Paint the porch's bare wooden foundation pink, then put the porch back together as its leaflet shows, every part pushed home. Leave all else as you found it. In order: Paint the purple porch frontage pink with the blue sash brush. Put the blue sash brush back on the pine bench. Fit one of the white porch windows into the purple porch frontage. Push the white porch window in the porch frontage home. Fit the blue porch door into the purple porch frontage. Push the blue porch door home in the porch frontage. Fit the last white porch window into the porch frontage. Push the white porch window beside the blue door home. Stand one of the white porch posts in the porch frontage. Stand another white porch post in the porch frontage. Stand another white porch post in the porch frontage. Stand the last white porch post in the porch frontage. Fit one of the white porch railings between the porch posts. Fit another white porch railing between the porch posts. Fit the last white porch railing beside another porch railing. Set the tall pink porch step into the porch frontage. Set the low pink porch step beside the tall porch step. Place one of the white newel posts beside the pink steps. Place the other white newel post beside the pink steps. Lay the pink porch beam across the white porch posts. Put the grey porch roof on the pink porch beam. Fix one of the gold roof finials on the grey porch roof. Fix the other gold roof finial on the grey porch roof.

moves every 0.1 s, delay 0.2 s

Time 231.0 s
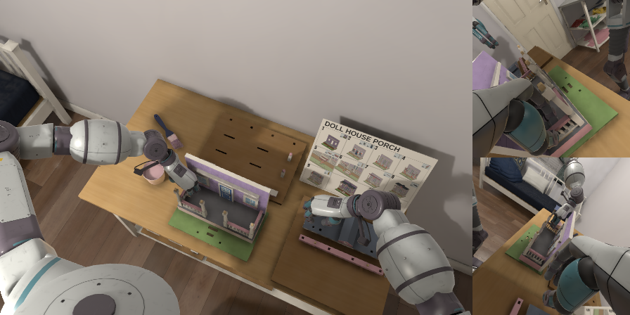C563 R564794342499600500410499543019t521539653i533578655m509577654e613717227 L450832383500600508416496555005t521457653i533430653m510433655e332727372

L499505500t499490497i500504499m499508496e502499501
Lt500496499i500501500m500503499e502497501
L500502500t500501500i500499500m500499500
hold
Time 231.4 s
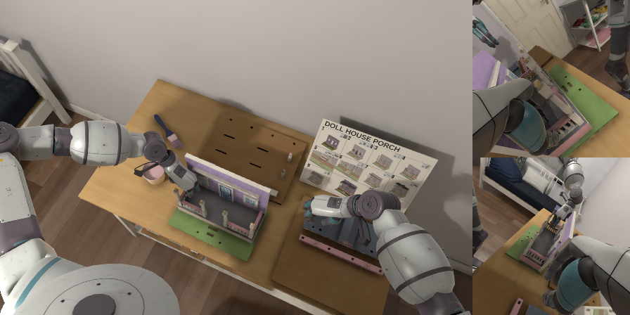C563 R564794342500600500410499543019t521539653i533578655m509577654e613717227 L450833383501600508416497554005t521457653i533430653m510433654e332727372

Li500499500m500499500
Lt500501500i500499500m500499500
Lt500503500i500496500m500497500
Lt500504500i500496500m500496500
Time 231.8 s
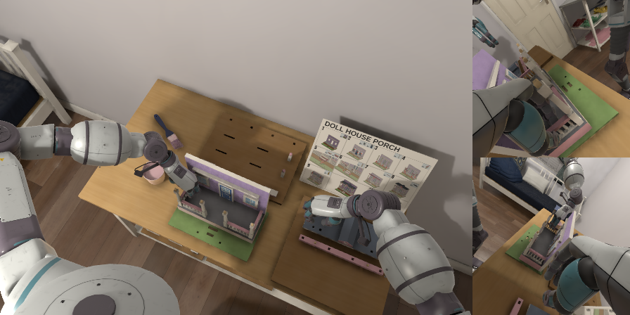C563 R564794342499600500410499543019t521539653i533578655m509577654e613717227 L450834383501600507416497554009t521459653i533429653m510431655e333728372

Lt500502500m500496500
Li500498501m500495500
Lt500499500m499495500
Li501499501
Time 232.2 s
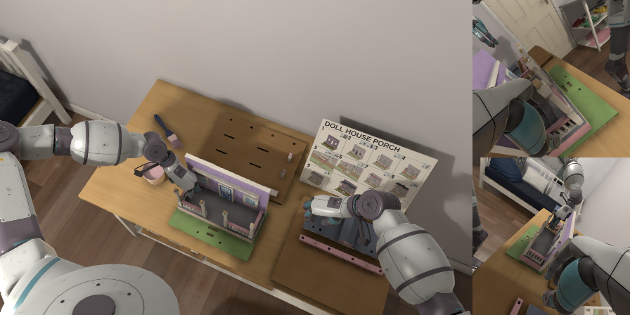C563 R564794342499600500410499543019t521539653i533578655m509577654e613717227 L450834383501600507416497554017t521462653i533424654m510426655e333728372

hold
Li500499500
Li500499500
L500499500
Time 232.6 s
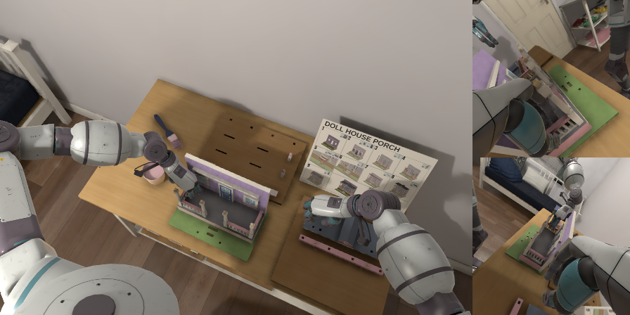C563 R564794342499600500410499543019t521539653i533578655m509577654e613717227 L450834383501600507416497554018t521462653i534423654m509423655e333728372

L500492500
L500485500
L500483500
L500485499
